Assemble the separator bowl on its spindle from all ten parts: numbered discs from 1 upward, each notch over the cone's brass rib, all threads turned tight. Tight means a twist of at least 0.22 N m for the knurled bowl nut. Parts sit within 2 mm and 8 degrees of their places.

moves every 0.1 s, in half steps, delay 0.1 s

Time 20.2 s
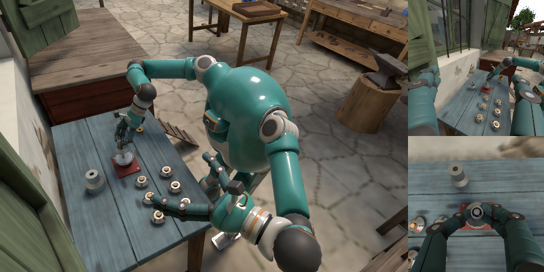C543 R424681427452584473448498585015t500484645i512516647m488516646e428644512 L495603325422507562562498578126t500575645i512426647m488426647e569657325

R501548499
R500536500
R500522500
R500512500
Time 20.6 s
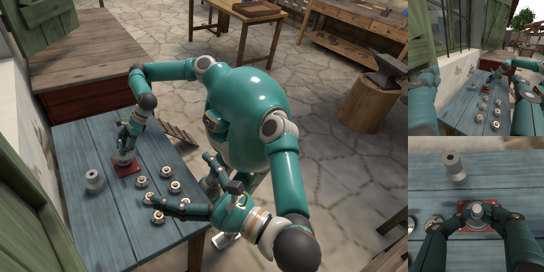C543 R424690427452584473448498585015t500484645i512516647m488516646e429649513 L495603325422507562562498578126t500575645i512426647m488426647e569657325

R500506500
hold
Ri500492497
hold
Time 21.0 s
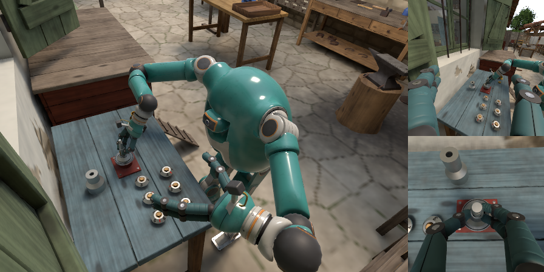C543 R424692427452584473448498585015t500484645i512516647m488516646e429650513 L495603325422507562562498578126t500575645i512426647m488426647e569657325

Rt500506498i500494497m500495498
R500500500t500502499i500498499m500498499
R500502500t500499500i500501500m500501500
Rt500498500i500502500m500502500
Rt500497500i500503500m500504500
